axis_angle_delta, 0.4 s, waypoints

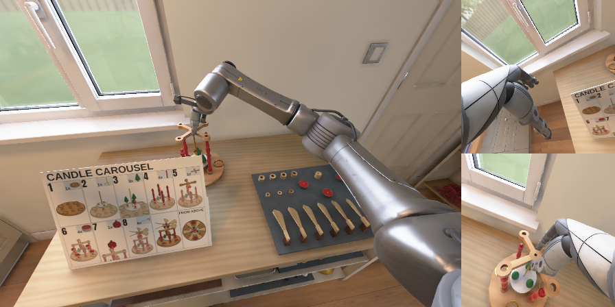R 735 36 1007, 5 29 -95, 100 -3 4, 14, tips 15 29 134, 16 72 135, 7 48 71, -11 45 64. L 455 482 1226, 0 -1 -100, -97 -26 0, 104, tips 9 10 133, 25 -112 135, 6 -113 135, -11 -113 131. Base. Camera 138 -11 1389, 74 -12 -66, -16 -99 0

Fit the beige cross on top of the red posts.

right position: -0.1 0.0 -3.2; rotation: -0.43 -0.45 0.79 1.1; gripper: 0.0; thumb: -0.1 0.5 -0.1; index: 0.1 -0.5 -0.1; middle: 0.0 0.0 0.0; ring: 0.0 0.0 -0.1
left position: 0.0 0.0 0.0; rotation: 0.24 0.16 -0.96 0.5
base: 0.0 0.1 0.0
